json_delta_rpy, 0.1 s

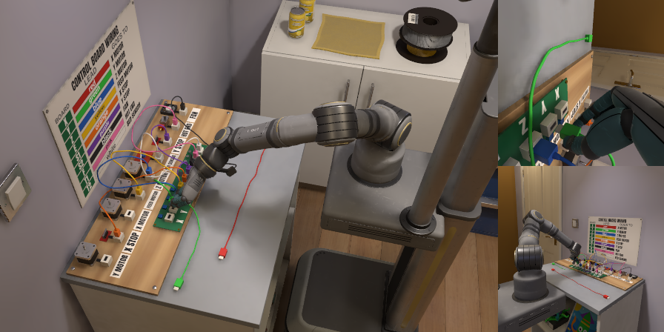R 561 235 922, 73 1 -68, -3 100 -2, 6, tips 14 27 105, 13 52 106, 6 37 55. Base. Camera 163 991 1960, 17 -65 -74, -97 -25 0

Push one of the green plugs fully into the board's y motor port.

{"arm": {"position": {"x": -0.5, "y": 0.4, "z": -3.1}, "rotation": {"roll": 0.2, "pitch": -0.7, "yaw": 0.2}, "grip": 0.00}}
